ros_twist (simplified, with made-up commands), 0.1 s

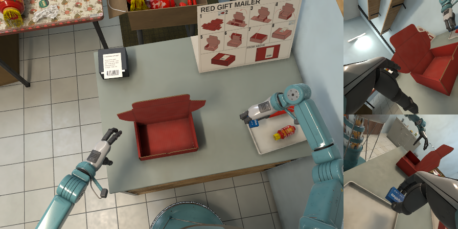R 490 -320 884, 0 -1 -100, 2 100 -1, 29, tips 15 23 124, 22 67 125, 5 68 125. L 466 222 937, 28 -32 -91, -81 42 -40, 96, tips 15 12 123, 22 -106 124, 4 -106 125. Base. Camera 235 53 1952, 30 -6 -95, -18 -98 0

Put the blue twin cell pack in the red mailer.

right_twist: {linear: {x: -0.039, y: 0.227, z: 0.064}, angular: {x: 0.03, y: -0.02, z: -0.65}}
right_gripper: {position: 0.015}
right_thumb: {thumb_x: 0.000, thumb_y: 0.000, thumb_z: 0.000}
right_index: {index_x: 0.000, index_y: 0.000, index_z: 0.000}
right_middle: {middle_x: 0.000, middle_y: 0.000, middle_z: 0.000}
left_twist: {linear: {x: 0.000, y: 0.000, z: 0.000}, angular: {x: 0.00, y: 0.00, z: 0.00}}
left_gripper: {position: 0.096}
left_thumb: {thumb_x: 0.000, thumb_y: 0.000, thumb_z: 0.000}
left_index: {index_x: 0.000, index_y: 0.000, index_z: 0.000}
left_middle: {middle_x: 0.000, middle_y: 0.000, middle_z: 0.000}
cmd_vel: {linear: {x: 0.000, y: 0.000}, angular: {z: 0.00}}
